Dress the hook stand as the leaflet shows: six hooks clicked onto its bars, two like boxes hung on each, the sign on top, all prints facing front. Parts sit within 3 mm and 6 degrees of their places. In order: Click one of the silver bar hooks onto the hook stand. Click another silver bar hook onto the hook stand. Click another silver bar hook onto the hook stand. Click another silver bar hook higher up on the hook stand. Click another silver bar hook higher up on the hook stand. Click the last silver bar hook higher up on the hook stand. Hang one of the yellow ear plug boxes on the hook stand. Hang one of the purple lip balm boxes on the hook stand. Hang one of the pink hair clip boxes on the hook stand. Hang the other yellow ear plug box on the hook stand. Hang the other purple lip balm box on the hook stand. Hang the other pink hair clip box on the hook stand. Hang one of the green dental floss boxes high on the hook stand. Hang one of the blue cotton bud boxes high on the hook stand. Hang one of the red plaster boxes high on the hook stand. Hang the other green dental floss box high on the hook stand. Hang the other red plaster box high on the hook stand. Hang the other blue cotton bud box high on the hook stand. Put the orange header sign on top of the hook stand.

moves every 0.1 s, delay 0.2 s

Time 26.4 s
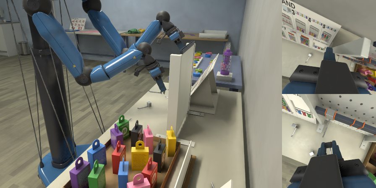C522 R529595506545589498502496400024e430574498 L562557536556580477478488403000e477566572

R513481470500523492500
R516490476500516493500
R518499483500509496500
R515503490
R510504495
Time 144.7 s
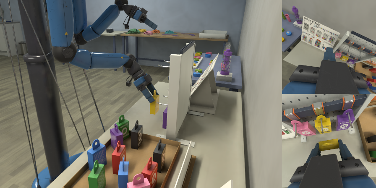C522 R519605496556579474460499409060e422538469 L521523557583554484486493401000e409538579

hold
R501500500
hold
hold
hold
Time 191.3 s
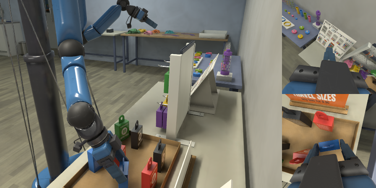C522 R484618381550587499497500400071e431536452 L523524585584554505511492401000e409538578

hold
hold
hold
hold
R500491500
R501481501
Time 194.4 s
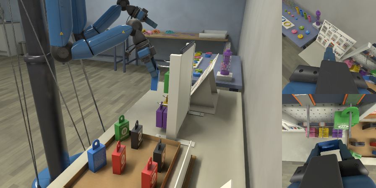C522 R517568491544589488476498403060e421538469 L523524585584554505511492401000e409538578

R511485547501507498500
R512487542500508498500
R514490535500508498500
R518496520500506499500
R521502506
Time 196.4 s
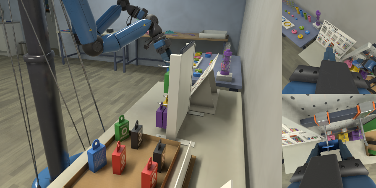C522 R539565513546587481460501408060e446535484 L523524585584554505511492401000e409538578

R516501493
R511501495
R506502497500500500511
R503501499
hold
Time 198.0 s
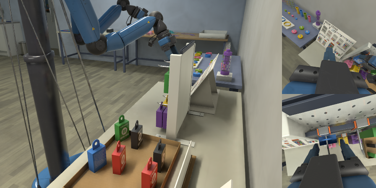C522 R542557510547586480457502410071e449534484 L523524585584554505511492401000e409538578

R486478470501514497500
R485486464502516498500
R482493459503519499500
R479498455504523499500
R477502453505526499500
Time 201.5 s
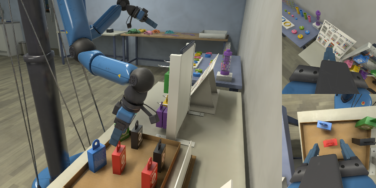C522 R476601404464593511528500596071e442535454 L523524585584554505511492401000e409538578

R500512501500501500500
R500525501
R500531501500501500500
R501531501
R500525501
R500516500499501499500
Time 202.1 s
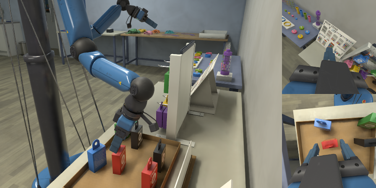C522 R477612404464592511529500596071e444534451 L523524585584554505511492401000e409538578

R500508500
hold
hold
R499499500500499500483
hold
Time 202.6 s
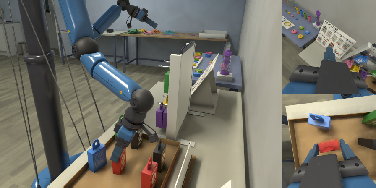C522 R477618404464593511530500595071e445533450 L523524585584554505511492401000e409538578

R500500500
hold
hold
hold
hold
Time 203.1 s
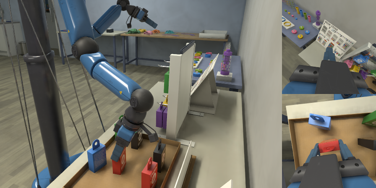C522 R477618404464593511529500596061e445533450 L523524585584554505511492401000e409538578

hold
R500490500
R501480501
R505472506499495497500
R511468513499490493500
R519469521499483489500
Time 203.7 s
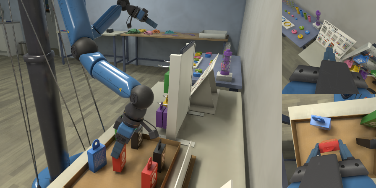C522 R477612405465593510528500596060e442535454 L523524584584554505511492401000e409538578

R525472527498477486500
R526474530497474486500
R525476530497473487500
R524478531497473488500
R522480531497472490500
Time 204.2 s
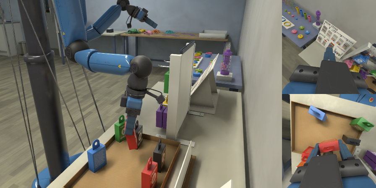C522 R489596417486599495490503599060e431538467 L523524585584554505511492401000e409538578

R518481532498471493500
R515483533498470495500
R511485533498470498500
R508486532498470500500
R505487531498471501500
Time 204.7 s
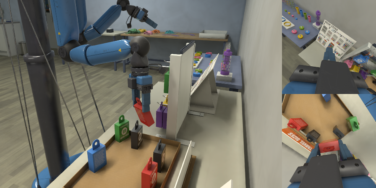C522 R498586433504599488445512583060e423538471 L523524585584554505511492401000e409538578

R504488530497471502500
R503489529497470503500
R503489529497470503500
R503489530497471503500
R503489530496471503500
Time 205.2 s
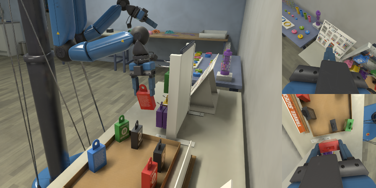C522 R502579450508599486409513539060e420538472 L523524585584554505511492401000e409538578

R504489529496471502500
R505488529496471501500
R506488530496471501500
R507488531496471501500
R508487531495471500500
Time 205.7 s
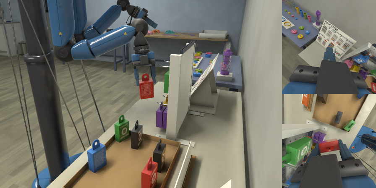C522 R504572468513598483403510477060e420538470 L523524585584554505511492401000e409538578

R510485532495471499500
R512485533494471498500
R513485533494472498500
R515485532494473497500
R518487529494475497500
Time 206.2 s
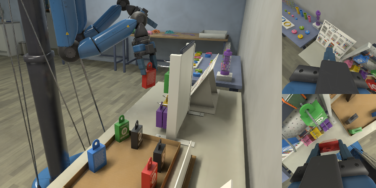C522 R509565484523596483427506432060e425538471 L523524585584554505511492401000e409538578

R521494519495482497500
R523500508497489498500
R519503499499495499500
R512503496
R505502497
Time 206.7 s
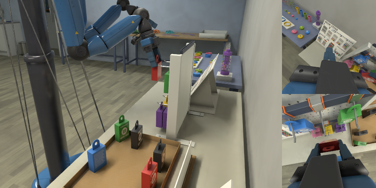C522 R520561496533593484458500409060e433538475 L523524585584554505511492401000e409538578

R501500499
hold
hold
hold
hold
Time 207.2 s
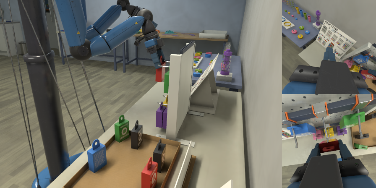C522 R523562495534593485459500409060e435537475 L523524585584554505511492401000e409538578

R506502498
R512505495501501499500
R515506493
R517506492
R520503492
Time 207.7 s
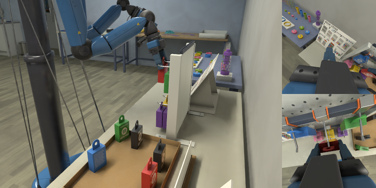C522 R527564493535593485459501409060e437537475 L523524585584554505511492401000e409538578

R521501492
R519500492
R516500492
R512502495
R507503497500500500511
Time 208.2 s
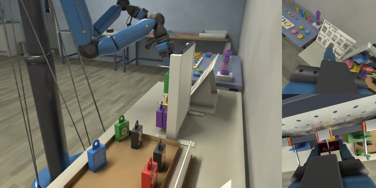C522 R537565489535593485459501409060e443536476 L523524585584554505511492401000e409538578

hold
hold
hold
R500500500
hold
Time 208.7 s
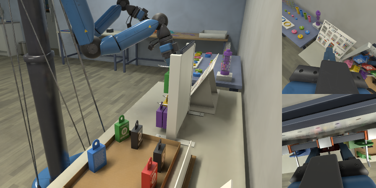C522 R540566488534593485459501409071e446535476 L523524585584554505511492401000e409538578

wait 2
R494494503
R487488505500499500500
R479487506499494502500
R473490506498489505500
R473498503497482507500
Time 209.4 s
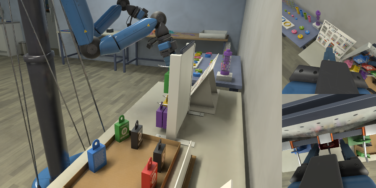C522 R536563490534593486460501408071e443536476 L523524585584554505511492401000e409538578

R474506500496476508500
R476510498497473509500
R477512497497472509500
R478512496497473508500
R479512495498473508500
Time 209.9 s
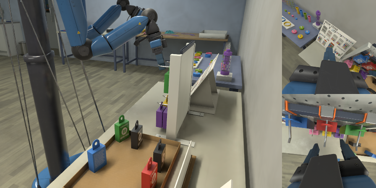C522 R523563491527596492496493400071e436537474 L523524585584554505511492401000e409538578

R479513494499472507500
R480512493499472507500
R480512492499472506500
R481513490499472506500
R482513487500472505500
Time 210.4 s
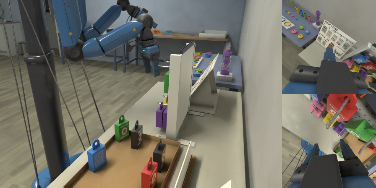C522 R511570488515599500548493413071e429538471 L523524585584554505511492401000e409538578

R482513485501472505500
R483513484501472505500
R484513483501472504500
R484513482502472503500
R484513481503472503500
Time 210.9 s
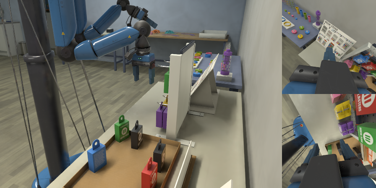C522 R501577481503600506587500450071e422538470 L523524585584554505511492401000e409538578

R483513481503472503500
R483513481504471503500
R483514480505472503500
R483514479506472502500
R483514479507472502500
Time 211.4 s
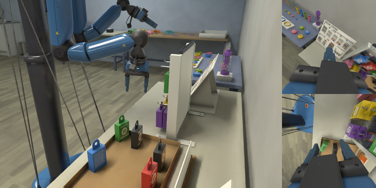C522 R491586469492599512599507508071e417538472 L523524585584554505511492401000e409538578

R483514479507472502500
R483515480508473501500
R483516481509474501500
R485516483508478502500
R488515486507482502500
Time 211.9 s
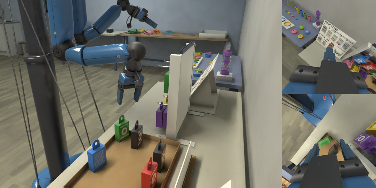C522 R481594458481596520582505557071e418538473 L523524585584554505511492401000e409538578

R492511491505488502500
R495508495503493502500
R497504498
hold
hold
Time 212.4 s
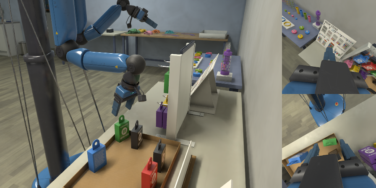C522 R476601453472593525565500576071e421538473 L523524585584554505511492401000e409538578

R500500500
hold
hold
hold
R500512500500501500500
R501525501
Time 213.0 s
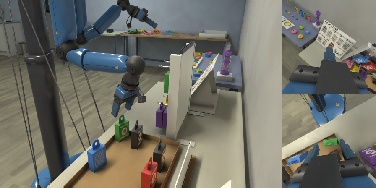C522 R476601453472593524565500576071e421538473 L523524585584554505511492401000e409538578

R501530501500501500500
R501530500
R500525500500501500500
R500517500
R500508500
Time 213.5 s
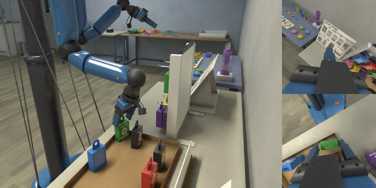C522 R476615453472593525566500575071e423538472 L523524585584554505511492401000e409538578

hold
hold
R500499500500500499483
hold
R500500500500500500500
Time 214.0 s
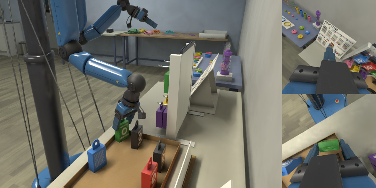C522 R476618453472593525567500574071e424538471 L523524585584554505511492401000e409538578

hold
hold
hold
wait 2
R500490500
R501480500499501500500
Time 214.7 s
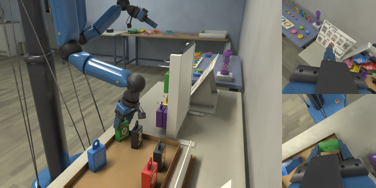C522 R476618453472593525567500574060e424538471 L523524585584554505511492401000e409538578

R502473502497507500500
R504470505495514500500
R507472508492520500500
R509477510490525500500
R510480510490527499500
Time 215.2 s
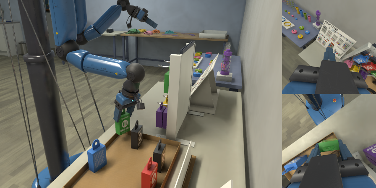C522 R478605454477595523577504564060e419538473 L523524585584554505511492401000e409538578

R510482509491528499500
R510483509492528498500
R511483509492528498500
R510483510493528498500
R509483510494529497500
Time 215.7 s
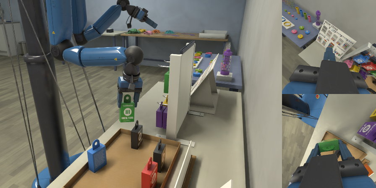C522 R484595459488598514598510515060e414537474 L523524585584554505511492401000e409538578

R509483509494529497500
R509483509495529497500
R510483509496529496500
R510483510497529495500
R509484510498529495500
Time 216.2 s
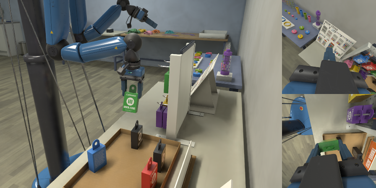C522 R489586464498600506594504466060e411537473 L523524585584554505511492401000e409538578

R509484509498529495500
R510483509499529494500
R510483509500528493500
R510483510500528493500
R510483509501529493500
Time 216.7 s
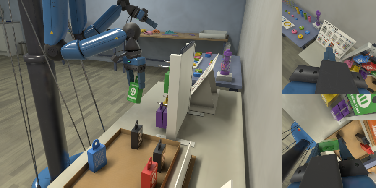C522 R495576470511599499557493418060e410537471 L523524585584554505511492401000e409538578

R510483509502528492500
R510483509502528491500
R511483508503528491500
R512483507504528491500
R514485507504527491500
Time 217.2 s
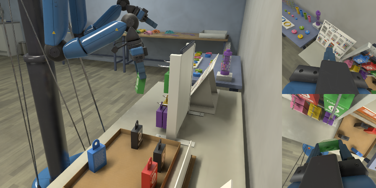C522 R500568474522597492510489401060e412537469 L523524585584554505511492401000e409538578

R516487505504524490500
R519493500503517492500
R521500496502510496500
R518503495501505498500
R512503495
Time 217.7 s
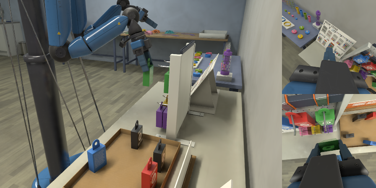C522 R508561477534593485464498407060e417538469 L523524585584554505511492401000e409538578

R505502497
hold
hold
hold
hold
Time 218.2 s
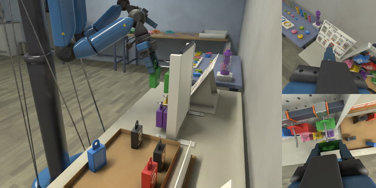C522 R514562475535593485460500408060e421538470 L523524585584554505511492401000e409538578

R501500500
hold
hold
R506502498500501500500
R513505495
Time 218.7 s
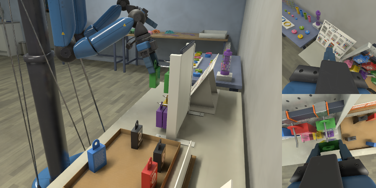C522 R514562475535593485460500408060e421538470 L523524585584554505511492401000e409538578

R516506493
R516506493500500499500
R513505495
R507504497500500500511
R503502498
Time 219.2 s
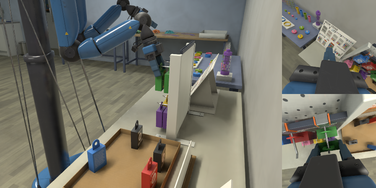C522 R522565472535592485459500409060e426538471 L523524585584554505511492401000e409538578

hold
hold
hold
hold
hold
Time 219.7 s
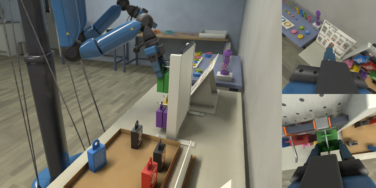C522 R522566471535593485459500409072e427538471 L523524585584554505511492401000e409538578

hold
R494494502
R489489505
R488489505
R489491505
R489493504501499501500
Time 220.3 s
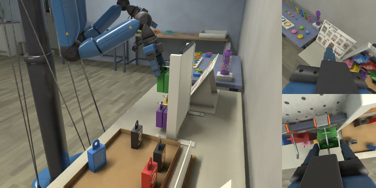C522 R519563472535592485459500409071e425538471 L523524585584554505511492401000e409538578

R489496503501499503460
R489499501501500504460
R488503498502500504460
R489505495503501504500
R490505493502503504468
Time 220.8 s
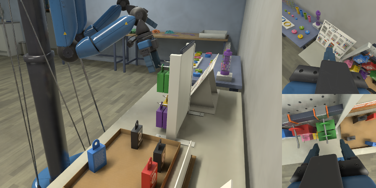C522 R513561474531594486460500408069e423538470 L523524585584554505511492401000e409538578

R492504491501504504500
R494505490502504504500
R496505489502505503500
R496506486501507502500
R495508480502511503500
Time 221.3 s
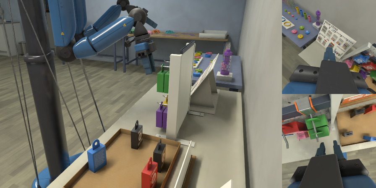C522 R509563470524596489456501410030e422538470 L523524585584554505511492401000e409538578

R495510474503514503500
R496513466503519503500
R496515459503523503500
R497516454503525503500
R498517452503526503500
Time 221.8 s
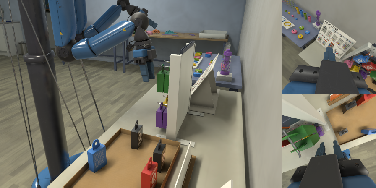C522 R506568457516598489436502424030e422538471 L523524585584554505511492401000e409538578

R499517452503526502500
R499517452503525502500
R499516452503525501500
R499516452502524501500
R499516452502523501500
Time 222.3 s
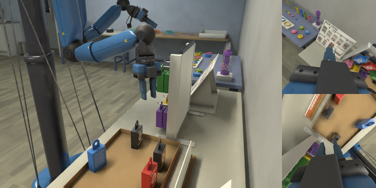C522 R505578431506599491407502463030e430538468 L523524585584554505511492401000e409538578

R500517452502523501500
R500517452502522500500
R501517452502521500500
R501517453503521500500
R500518456502519500500
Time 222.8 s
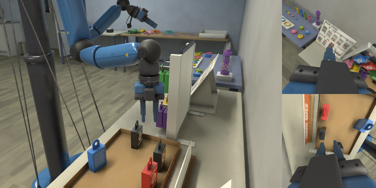C522 R504588402501600496401502510030e444535455 L523524585584554505511492401000e409538578

R500518463501515500500
R500517472501512500500
R501513482501508500500
R501508491500504500500
R500504497
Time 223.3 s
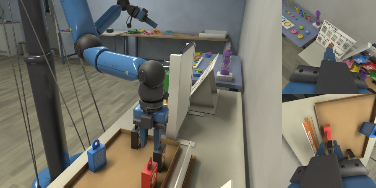C522 R504598382500600500408500540030e452529441 L523524584584554505511492401000e409538578

hold
hold
hold
hold
R499508501500502500500
R498516502500504500500
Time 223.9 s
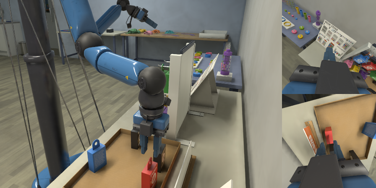C522 R504600381500600500409500541030e452528440 L523524585584554505511492401000e409538578

R499521502
R500522501
R500518500
R500512500
R500506500
